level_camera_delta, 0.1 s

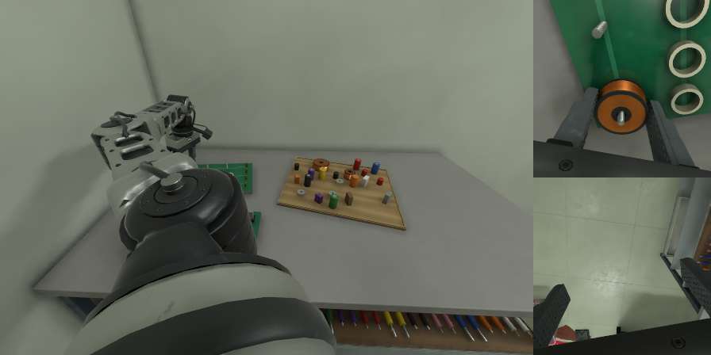R 358 32 -179, 0 100 0, -31 0 95, 110. L -284 371 647, -10 99 4, -36 0 -93, 48. Base. Head 72 33. Camera 406, 0 55 84, 100 0 0

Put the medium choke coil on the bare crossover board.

R500500500 L500502500500500500512
